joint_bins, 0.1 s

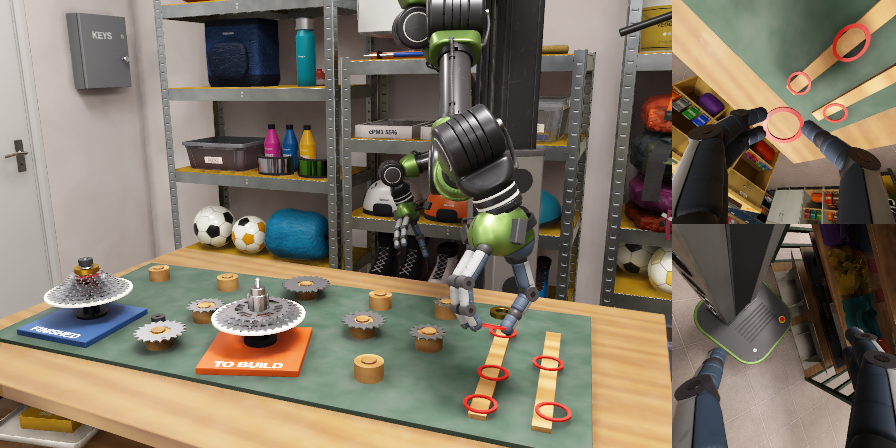R joints 2 -48 121 0 -99 -62, 91 -142 844, -4 56 -82, 63 66 42, 126, tips 0 -75 146, 12 74 147, -12 74 147. L joints 77 33 78 -29 -108 -69, 184 834 1037, 21 31 -93, -94 -19 -27, 37, tips 0 28 145, 12 -26 146, -12 -27 146. Torso joints 728. Base. Camera 427 1541 1352, -6 -97 -24, -100 7 -2

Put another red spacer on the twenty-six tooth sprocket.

128 128 128 128 128 128 255 128 128 128 128 128 128 128 128 128 124 129 129 138 127 154 45 128 128 128 128 128 128 128 128 128 128 128 128 128
